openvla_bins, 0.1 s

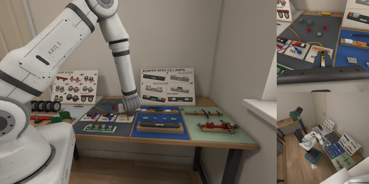R -64 114 762, -15 31 94, 98 -10 19, 9. Base. Camera 425, -4 -95 -32

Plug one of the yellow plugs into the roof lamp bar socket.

128 128 128 128 128 128 0 128 128 128
